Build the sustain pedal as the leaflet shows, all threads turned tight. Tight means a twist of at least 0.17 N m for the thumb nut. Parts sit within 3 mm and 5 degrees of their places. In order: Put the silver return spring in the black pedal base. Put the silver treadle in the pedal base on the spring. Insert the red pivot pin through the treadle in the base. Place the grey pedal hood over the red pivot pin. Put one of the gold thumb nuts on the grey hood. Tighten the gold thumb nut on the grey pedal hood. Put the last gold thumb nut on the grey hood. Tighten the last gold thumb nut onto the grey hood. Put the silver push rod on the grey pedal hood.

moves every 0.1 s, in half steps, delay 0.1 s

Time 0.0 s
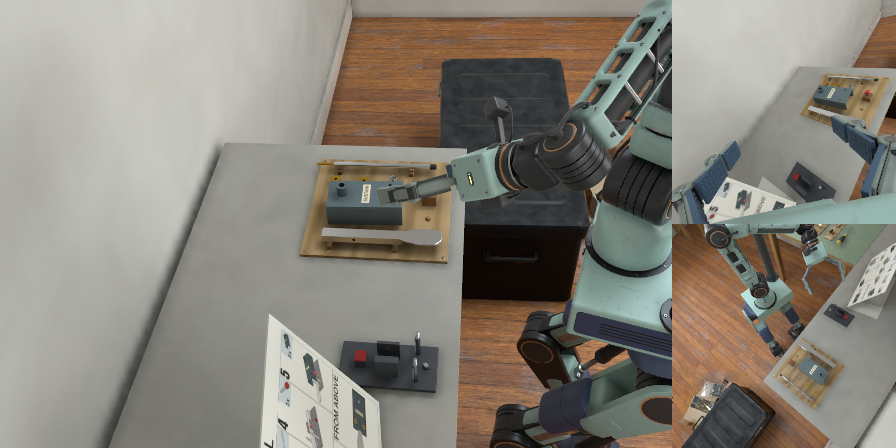C545 R517694461436557551574528561138e620628488

hold
E490509
E469529
E447549
E440555
E455541
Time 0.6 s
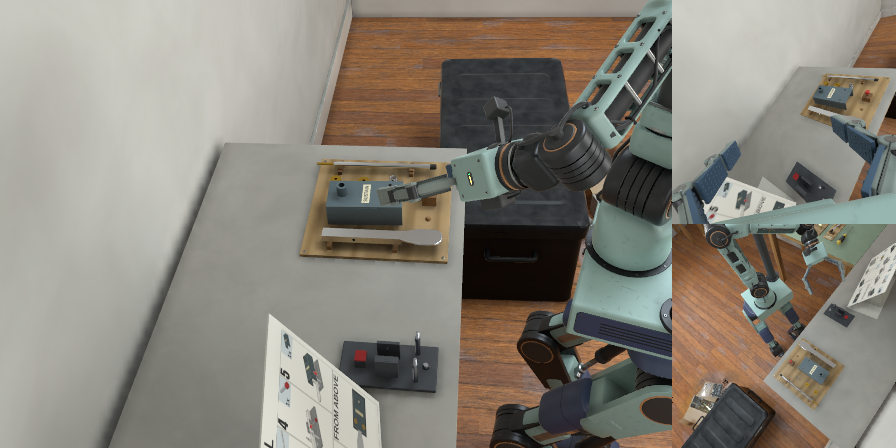C545 R517694461436557551574528562138e620628488

hold
hold
hold
hold
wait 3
B496496500
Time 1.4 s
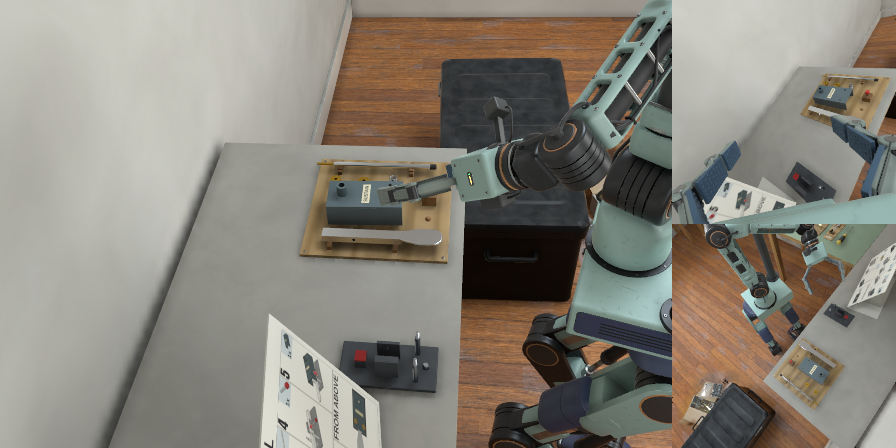C545 R517694461436557551574528562138e620628488

B490488500
B484479500
B481475500
B481476500
B485482499
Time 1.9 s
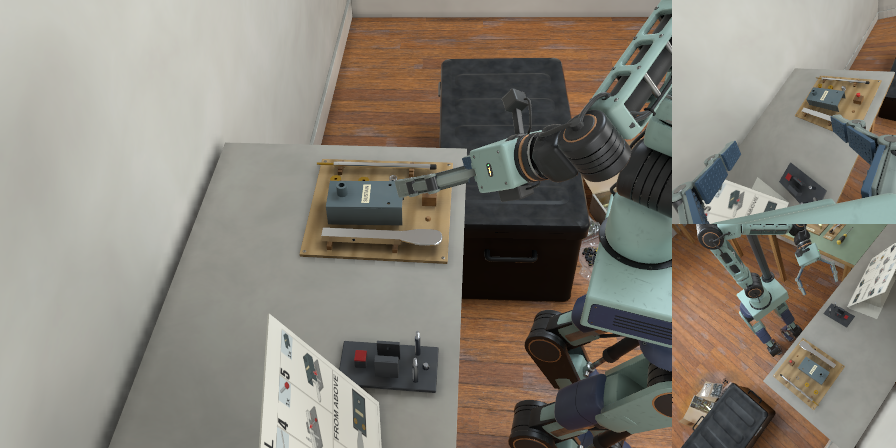C545 R527694467436557551574528561138e632628494

B492490499
hold
hold
hold
hold
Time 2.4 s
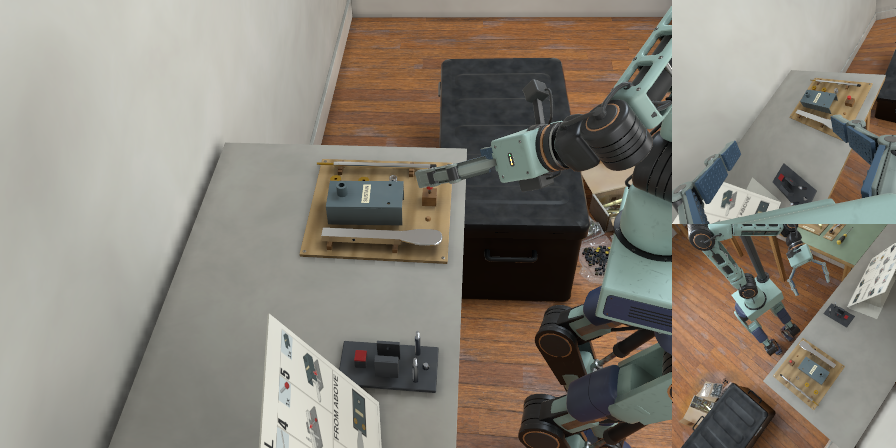C545 R531694469436557551574528561138e635628495

hold
hold
Re493500508
Re486500514
Re482500516
R500502500e482500516
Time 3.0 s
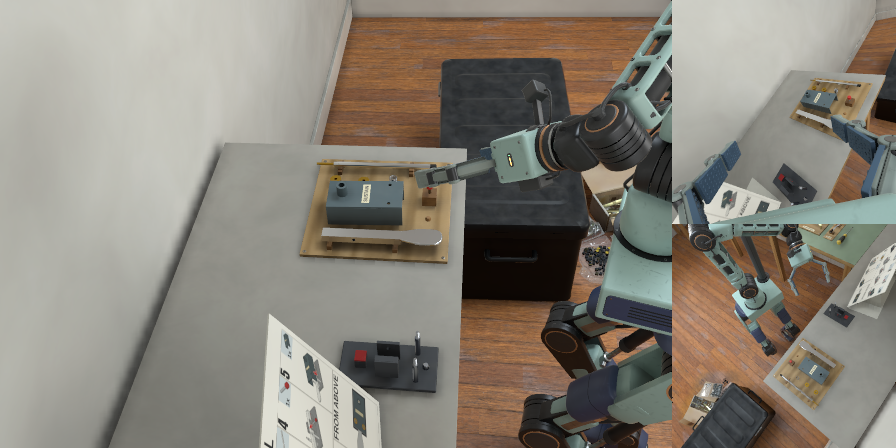C545 R531694469435557551574528561138e632628498

Re481502515
Re481502515
Re481502515
Re480502516
R498502501499500498500e478502517
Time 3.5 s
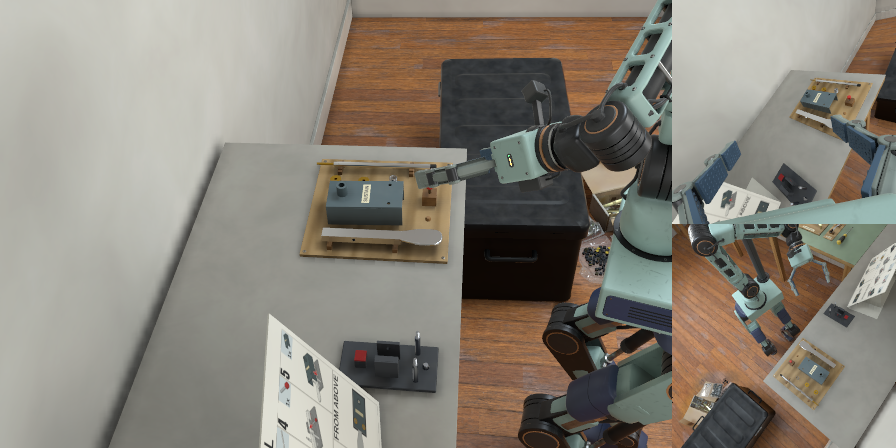C545 R532694469435557551574528562138e627629502

Re478504517
Re475504517
Re474504518
Re471506518
R500502500e468508520
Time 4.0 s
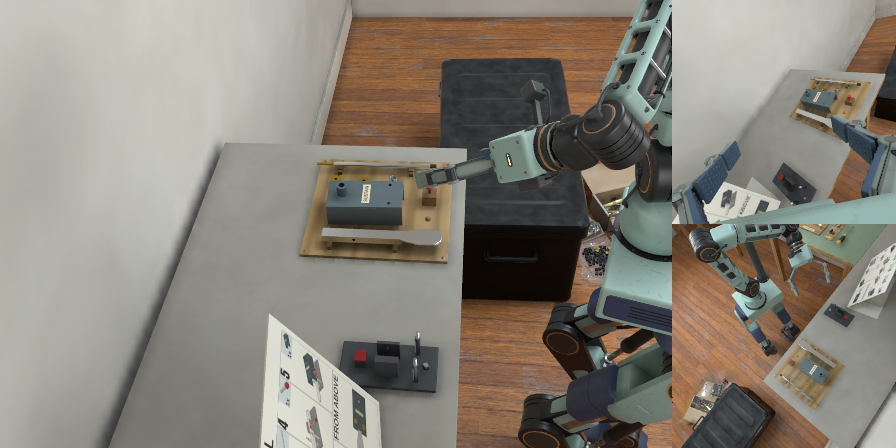C545 R531694469436557551574528561138e620630507

Re463510521
Re462510523
Re459512522
R500502500e455516523
R494504505503502498460e454516513
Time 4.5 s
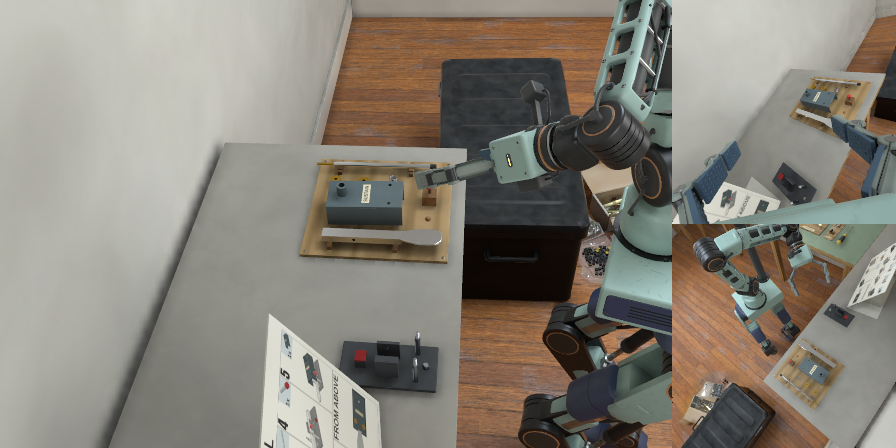C545 R531694469435557551573529561138e609634514

R477510516511506494460e470504488
R465518527517508492460e493490459
R467528542523512490460e512480437
R474534554524514489460
R479536555523512487460e517484425
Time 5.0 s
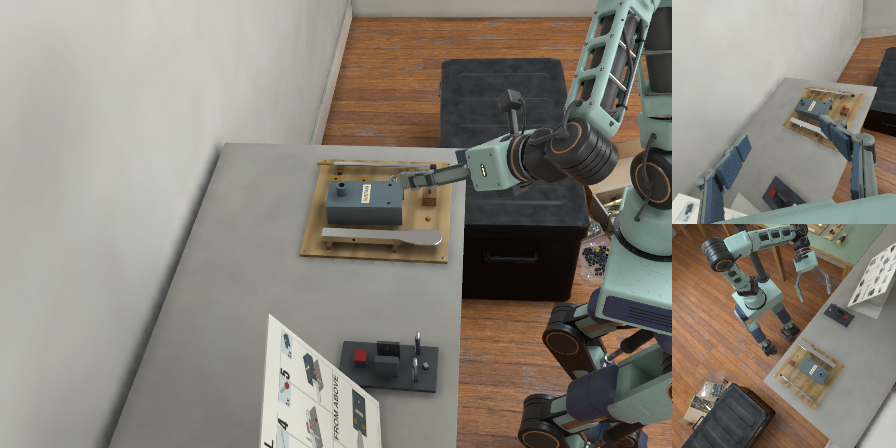C545 R524700479446552566581512557089e607631501

R484532554521512488460e482498461
R486528550519510488460e436518512
R485526542514508489468e413532548
R489520537509506493500e400552576
R492516535508504494500e385580596
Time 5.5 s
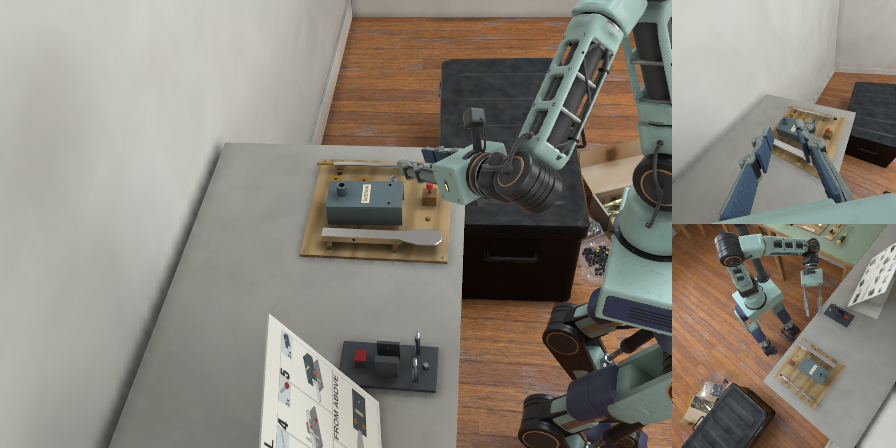C545 R520706491457546578586496551028e591637506

R491516537509506493500e393590590
R488518540509506493500e436560551
R478528550513506490500e466534524
R468538569514508486500e481522515
R458546579509504483500e504502505
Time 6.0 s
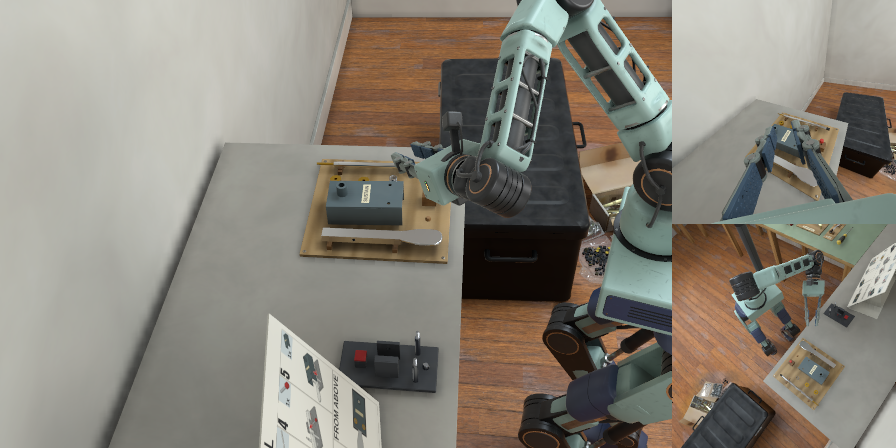C545 R516712502464542583588485545028e574652520

R457544577503498485500e524482499
R455540579496494485500e525488516
R452542581492490486500e522504541
R452546581484484487500
R457546577480478488500
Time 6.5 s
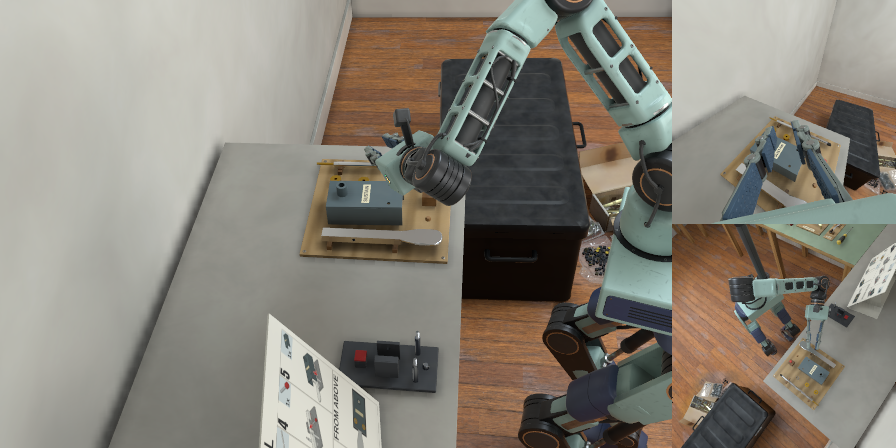C545 R502726526468549581582471550028e579652527

R468544576479474489500
R480544572475472491500
R500542561474470493500
R515540554474470493500
R534538547475470494500
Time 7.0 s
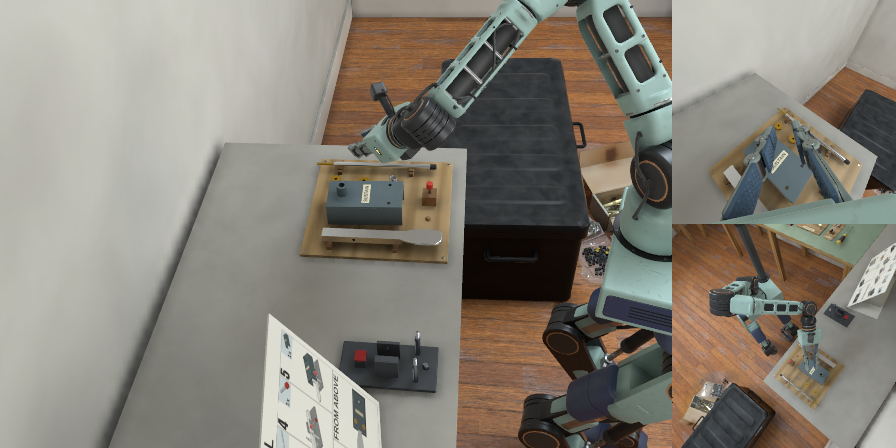C545 R498738544458567561565476572028e599656546

R549540540476470496500
R568542535476472496500e626534556
R579544529476472496500
R581548522479474496500
R574548516483476498500
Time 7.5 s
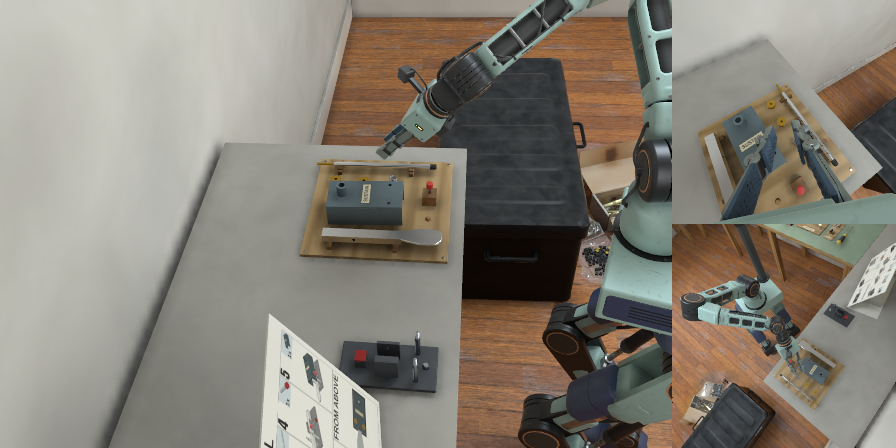C545 R515750554449580532542491590028e632665559

R556542509486482498500
R538530506489488499500
R520520502493494498500
hold
hold
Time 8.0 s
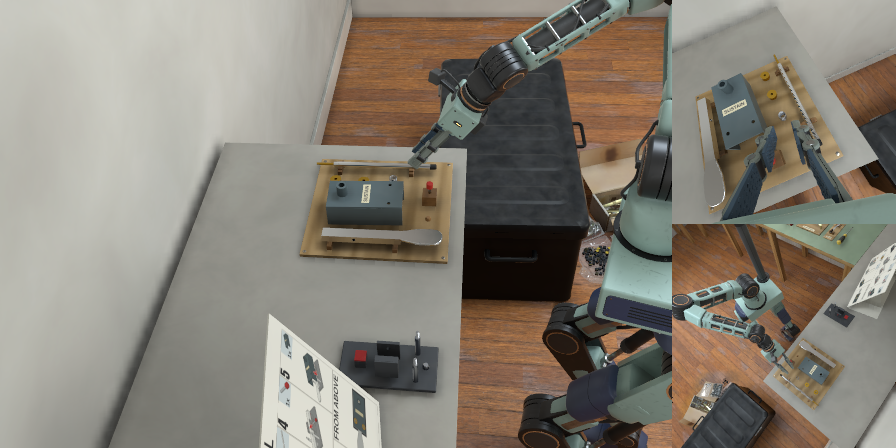C545 R527759555447583516530501595028e645672562

hold
R490516503e486512511
R477534506e468524520
R465552507502498499500e455532528
R462558507
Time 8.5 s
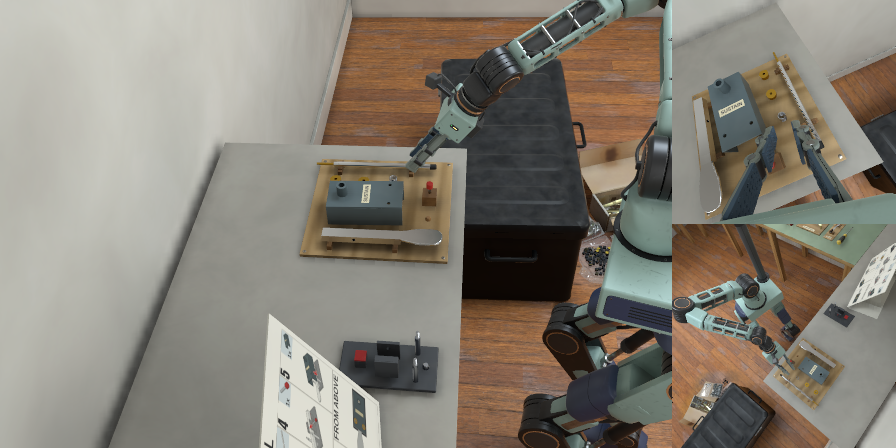C545 R522765556448584517530500595028e639676566

R468552508500500500500
R475542507
R482532506
R487524506
R491512502
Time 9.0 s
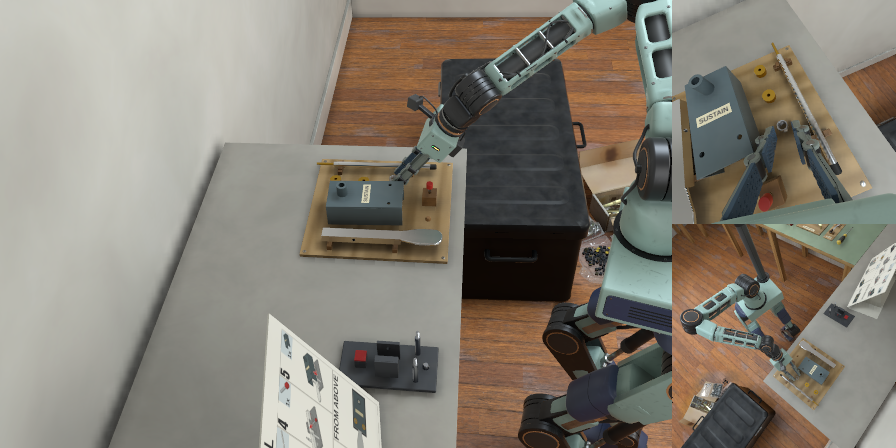C545 R515776558448584516530500595028e630683570

hold
hold
hold
R500502500500500500484
hold
hold
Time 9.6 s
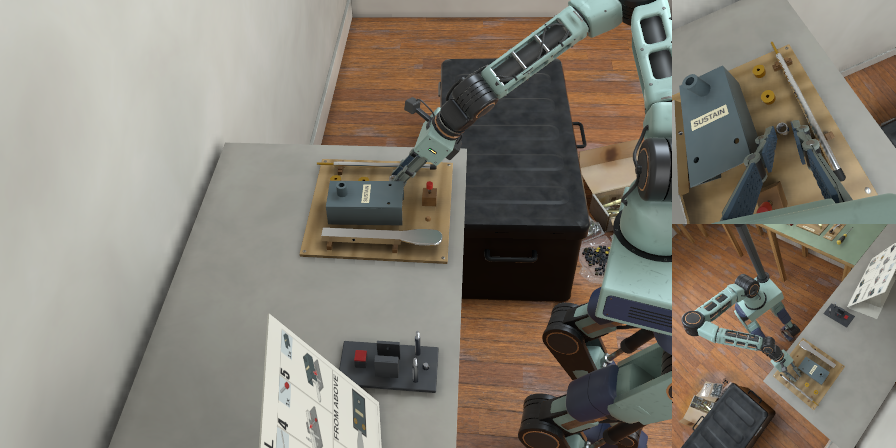C545 R515776558448584517530499595020e629684570

hold
hold
hold
R500502500500500500494
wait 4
R500482500
R500460497
